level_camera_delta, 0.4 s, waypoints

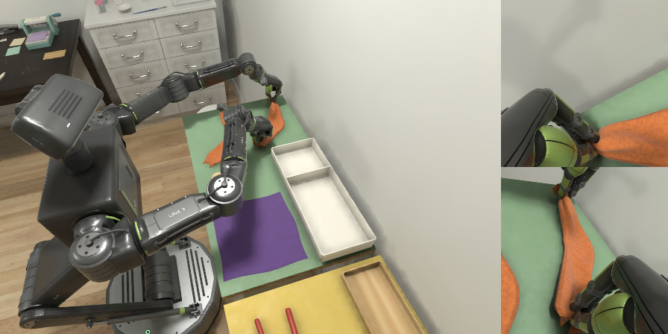R -4 802 827, 4 100 4, 71 -5 70, 0, tips 15 37 126, 24 48 125, 7 50 127, -10 40 66, -21 39 59. L 63 803 1066, 0 100 -1, -91 0 -42, 0, tips 14 -38 125, 25 -49 125, 6 -51 125, -9 -40 62, -21 -40 57. Base. Camera 1619, -3 76 65, 100 5 0

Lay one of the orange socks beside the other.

R516454502501500499500t505538481i494484492m497481488r500500495l501500497 L510452496501501500501t506462480i493517492m499516490r500500496l500499497 B500500500
